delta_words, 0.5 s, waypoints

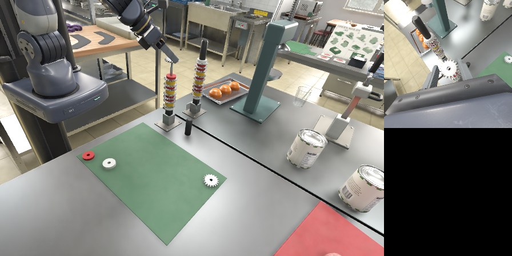R -41 234 686, 65 70 28, 39 0 -92, 47. Base. Camera 512, 7 61 79, 99 -11 0

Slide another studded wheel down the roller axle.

R down 6 near 1 tipaway 0 close 3 B500500500
